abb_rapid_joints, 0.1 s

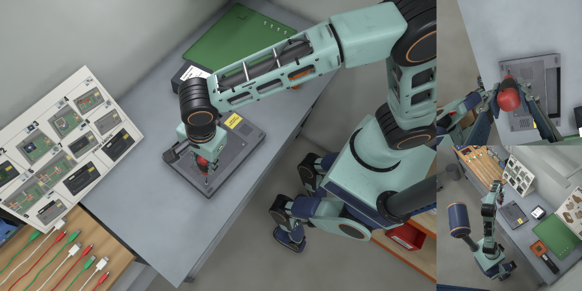R joints -44 24 2 92 -1 64 -46, 382 363 191, 0 -1 -100, 100 6 0, 31. Torso joints 354. Base. Camera 177 574 884, 27 -36 -89, -79 -61 0
MoveAbsJ [-44.2,24.2,2.4,91.9,-1.2,64.3,-46.5], vmax, fine, tool0;
g_MoveTo 31.2;
Set_torso [354.3];
Set_base [0.0,0.0,0.0];

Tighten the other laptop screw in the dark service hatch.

MoveAbsJ [-49.8,24.4,-5.1,91.9,2.3,64.3,-20.7], vmax, fine, tool0;
g_MoveTo 22.4;
